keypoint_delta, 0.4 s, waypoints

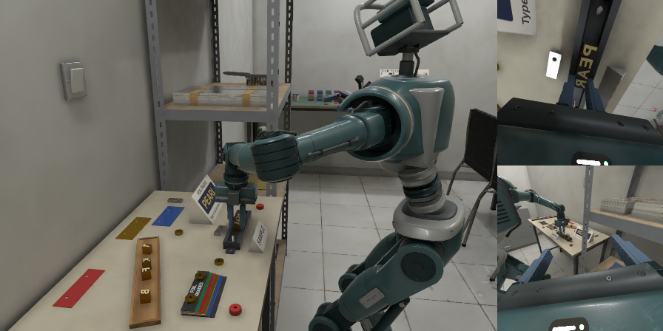R 349 248 1508, -77 7 -63, -63 -26 74, 110. L -38 498 984, 0 100 0, 99 0 -16, 20. Base. Camera 534, 0 31 95, 100 1 0

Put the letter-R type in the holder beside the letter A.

R500500500 L500501501511500498487500501 B500500500
